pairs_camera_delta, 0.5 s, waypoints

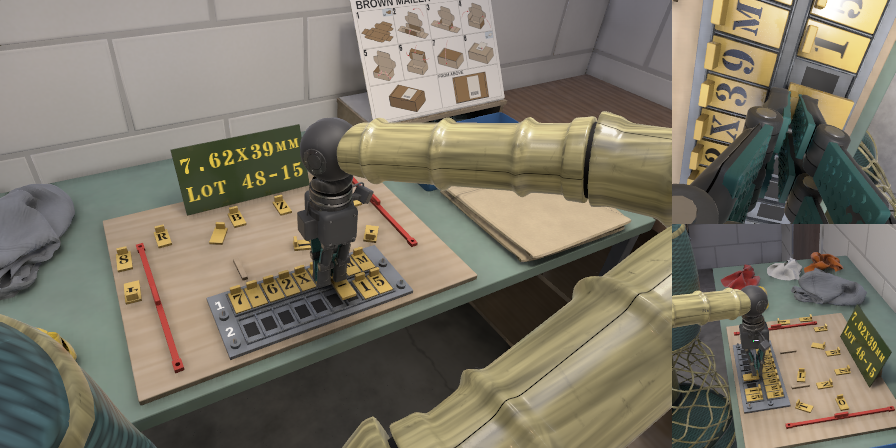R -11 80 819, -2 79 61, 44 55 -71, 5. Base. Camera 632, 2 -79 -61

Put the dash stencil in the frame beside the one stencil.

position x=+4 y=+1 z=+3 rotation rx=+0.0 ry=+0.1 rz=-0.1 grip=-5 | base forward=+0 left=+0 turn_left=+0.0
